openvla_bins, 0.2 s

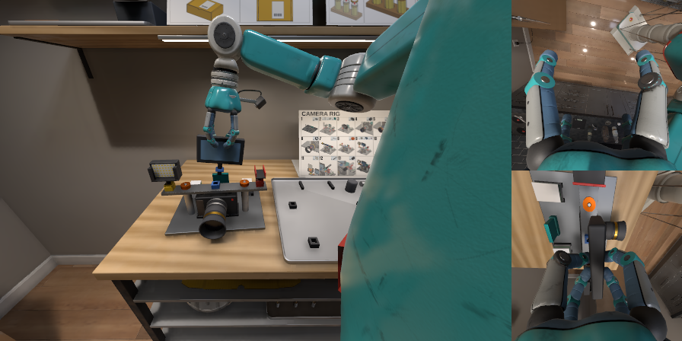R -88 -72 434, -13 92 37, -59 23 -78, 22, tips 0 -17 121, 18 0 123, 0 18 123, -18 0 122. L -447 -72 -375, 0 88 47, 57 -39 72, 126, tips 0 73 123, 73 0 123, 0 -73 123, -73 0 123. Base. Head -55 28. Camera 387, 0 -88 -47

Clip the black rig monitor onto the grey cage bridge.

111 138 138 142 143 115 13 128 128 128 128 128 128 128 128 128 128 128 128 128 128 128 128 128 128 255 128 128 128 128 128 128 128 128 128 128 128 128 128 128 128 128 128
